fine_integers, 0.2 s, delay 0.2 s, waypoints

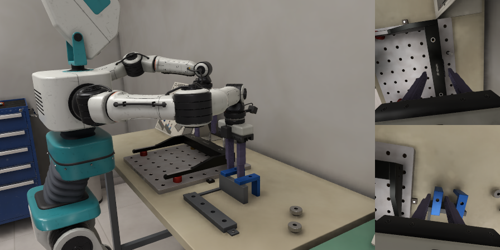R 454 -356 923, 0 0 -100, -6 -100 0, 44. L 537 -65 980, 0 0 -100, 100 -5 0, 69. Base. Camera -185 -1121 1337, 50 83 -24, 85 -53 -5
45396,-35554,92303,31387,-916,26,4438,53701,-6488,98026,-22758,-21649,30,6936,0,0,0

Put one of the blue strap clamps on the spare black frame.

45405,-35543,92378,31389,-924,39,1731,53763,-6500,97949,-22791,-21507,114,6936,-4,3,3
